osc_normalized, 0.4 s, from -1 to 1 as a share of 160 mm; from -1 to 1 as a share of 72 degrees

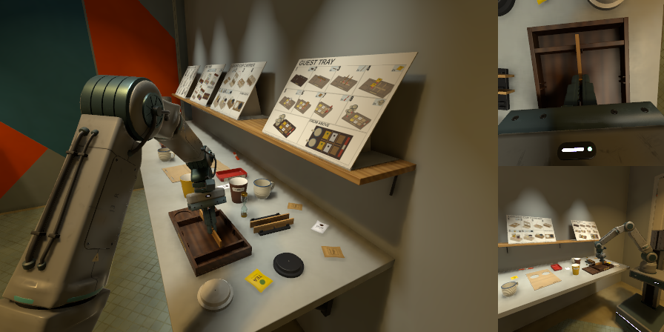R 398 -325 811, -38 -2 -92, -6 100 0, 4. Base. Camera -189 -152 1264, 83 -42 -37, -45 -90 2

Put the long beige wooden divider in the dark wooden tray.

[0.084, 0.002, -0.007, 0.009, 0.005, 0.000, 1.00, 0.000, 0.000, 0.000]
